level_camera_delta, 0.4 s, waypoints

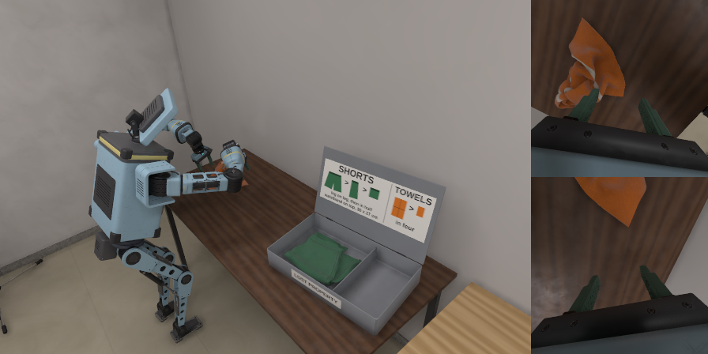R -224 1118 1838, 26 95 18, 44 -28 85, 70. L -458 1091 1903, 16 98 11, -67 19 -72, 70. Base. Camera 1267, -5 53 85, 100 9 0

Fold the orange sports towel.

R487546557483451495500 L492565526495494509500 B500500500
